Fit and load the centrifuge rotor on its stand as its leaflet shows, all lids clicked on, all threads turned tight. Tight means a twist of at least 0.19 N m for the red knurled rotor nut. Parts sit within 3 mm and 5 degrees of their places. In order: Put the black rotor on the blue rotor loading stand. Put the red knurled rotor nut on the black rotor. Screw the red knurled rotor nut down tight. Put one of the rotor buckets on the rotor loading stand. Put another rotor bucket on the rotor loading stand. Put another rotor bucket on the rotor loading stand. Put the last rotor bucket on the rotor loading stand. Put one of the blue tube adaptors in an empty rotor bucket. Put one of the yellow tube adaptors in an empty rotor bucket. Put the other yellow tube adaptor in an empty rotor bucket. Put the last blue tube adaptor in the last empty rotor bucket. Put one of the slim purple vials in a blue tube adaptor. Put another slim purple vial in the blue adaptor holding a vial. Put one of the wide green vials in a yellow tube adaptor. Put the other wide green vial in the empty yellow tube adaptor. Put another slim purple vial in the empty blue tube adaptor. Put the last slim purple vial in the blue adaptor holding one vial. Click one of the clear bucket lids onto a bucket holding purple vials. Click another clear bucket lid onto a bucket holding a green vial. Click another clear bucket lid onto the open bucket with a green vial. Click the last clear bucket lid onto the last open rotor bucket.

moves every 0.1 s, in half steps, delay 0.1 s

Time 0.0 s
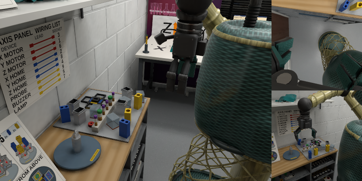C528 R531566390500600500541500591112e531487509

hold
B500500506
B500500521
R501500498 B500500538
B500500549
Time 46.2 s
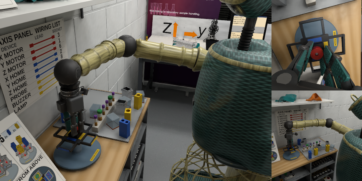C528 R442628415500600499571499429029e486580527

hold
R503500499500500500500
hold
R503500499500506500500
R503500499500542500500e500500500
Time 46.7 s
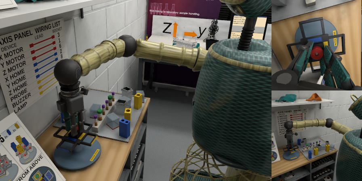C528 R442628415500600499570499429029e486580527

R503500499500582500500e501496503
R503500499500600500500e502490501
R501500498500604500500e502490501
R501500498500604500500
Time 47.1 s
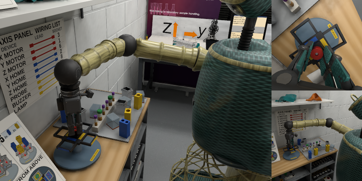C528 R442628415500600499528499404029e486579527

R501500498500604500500e503484499
R501500498500602500500e502492501
R501500498500602500500
R501500498500602500500e503480497
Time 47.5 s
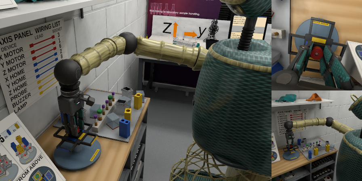C528 R442628415500600499453500412029e487576527

R501500498500602500500e503488499
R501500498500602500500e503488499
R501500498499602502500e503484499
R501500498499602502500
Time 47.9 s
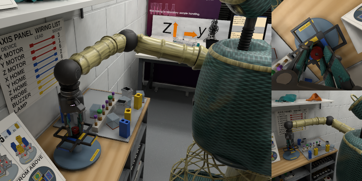C528 R442629415500600500402500479029e488572527

R501500498500602500500e505478498
R501500498500604500500e503486497
R500500500500602500500
R500500500500602500500e505480498
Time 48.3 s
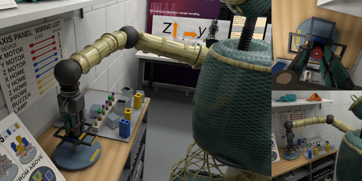C528 R442629415500600500416500554029e489567526

R500500500500602500500
R500500500500602500500e505480498
R500500500500602500500
R500500500500602500500e507476498
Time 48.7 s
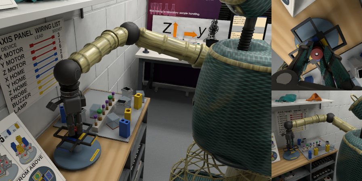C528 R442629415501600500477500597029e490562525

R500500500499602502500e508474496
R500500500499602502500e508474496
R500500500500602500500
R500500500500602500500e509472493
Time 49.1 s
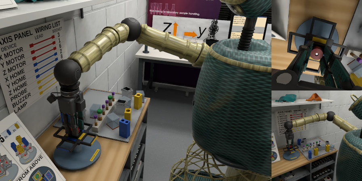C528 R442629415500600500551500586029e492556524

R500500500500602500500
R502500501500602500500e512468491
R502500501500596500500
R502500501500560500500e508480495
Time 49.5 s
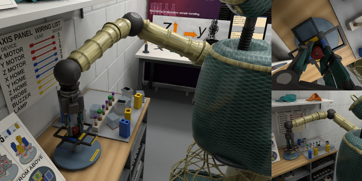C528 R442629415500600499593500535029e493551523

hold
R500500500500504500500
hold
hold
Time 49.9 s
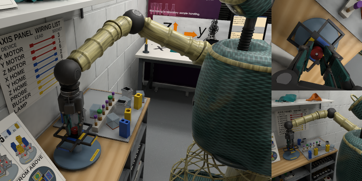C528 R442629415500600499600500509029e495548522

R500500500500498500510
R500500500500498500509
hold
hold
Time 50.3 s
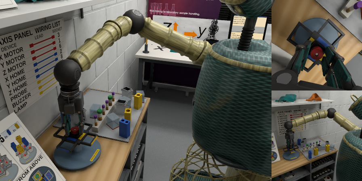C528 R442629415500600499600500510038e494548522

R502498501500494500500
R502498501500458500500e493514506
R500500500500418500500e490528511
R498502499500402500500e488534510
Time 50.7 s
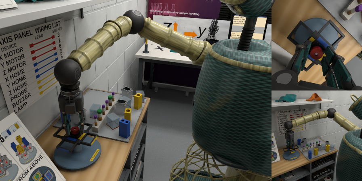C528 R442629415501600499595500531038e493551523

R498500499500398500500e488534509
R500500500500398500500e490532509
R500500500502398501500e491530507
R501500498500398500500e492528505
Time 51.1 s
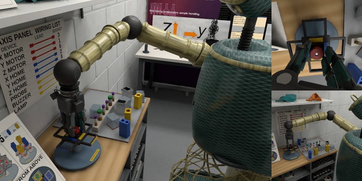C528 R442629415501600499547500588038e491558525

R501500498500398500500e492528505
R501502498500398500500e492528504
R500500500502398501500e494524504
R501500498500398500500e494526504
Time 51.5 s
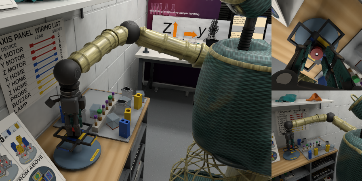C528 R442629415501600500472501596038e489564526

R501500498500398500500e495522502
R500502500500398500500e495522502
R500500500500398500500e495522502
R502500501500398500500e496518500
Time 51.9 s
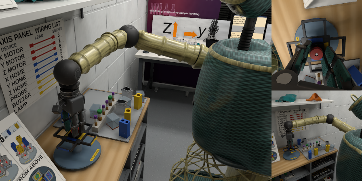C528 R442629415501600500413501549038e488569526

R501500498499398502500e497518503
R501500498499398502500e496520500
R500500500502398501500e496518499
R502500501502398501500e496516499
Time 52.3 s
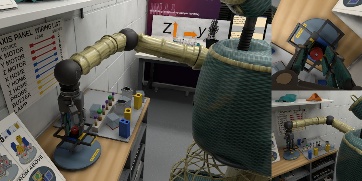C528 R442629415500600499401500484038e488572527

R503500499500398500500e497514501
R500500500500398500500e497514501
R500500500500398500500e497516501
R502500501500398500500e497514501
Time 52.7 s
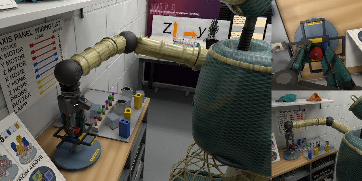C528 R442629415500600499449499414038e487577527

R502500501500398500500e497516501
R500500500500398500500e497518501
R500500500500400500500e497514497
R500500500502400501500e499508497
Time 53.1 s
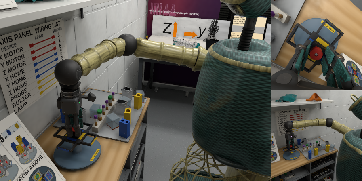C528 R442629415500600499514499401038e486579527

R500500500500404500500e499510502
R500500500500440500500
R500500500500480500487
hold
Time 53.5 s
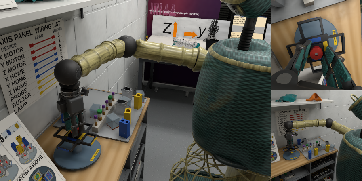C528 R442629415500600499570499428038e486581527

hold
hold
hold
hold
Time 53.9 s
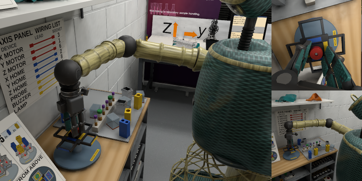C528 R442629415500600499570499429031e486581527

hold
hold
hold
R503500499500500500494
hold
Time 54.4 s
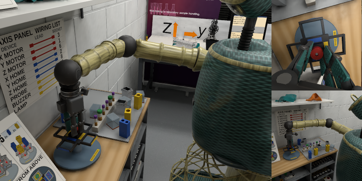C528 R442629415500600499570500429029e486581527

hold
R503500499500542500500e500500500
R503500499500586500500e501492498
R503500499498602499500e501492503
R503500499498602499500e501492503
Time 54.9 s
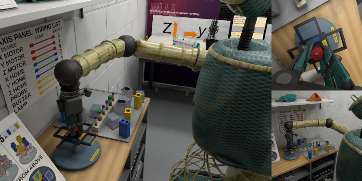C528 R442629415500600500537500407029e486580527

R501500498500602500500e503486499
R501500498500604500500e503486499
R501500498500604500500e503486499
R501500498500602500500e503484499
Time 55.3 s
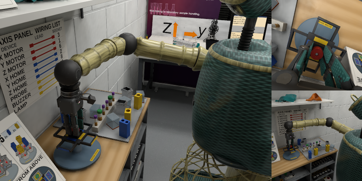C528 R442629415500600500461500408029e487576527

R501500498499602502500e503484499
R501500498499602502500e503484499
R501500498500602500500e503486499
R501500498498602499500e503484499
